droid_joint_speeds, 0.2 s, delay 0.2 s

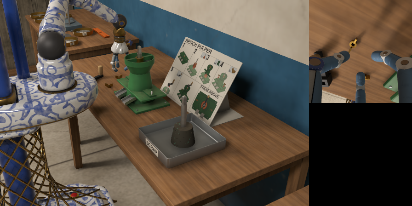R joints -75 60 -51 94 59 57 89, 431 340 857, -4 4 -100, 3 -100 -4, 45, tips 0 -30 147, 26 15 146, -26 16 147. Torso joints 572. Base. Camera -77 -1374 1564, 34 82 -46, 92 -39 -1

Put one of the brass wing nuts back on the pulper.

[0.01, 0.04, 0.03, -0.05, 0.02, 0.00, 0.07, 0.68, 0.000, 0.000, 0.000, 0.000, 0.000, 0.000, 0.000, 0.000, 0.000, 0.000, 0.000, 0.000, 0.00]
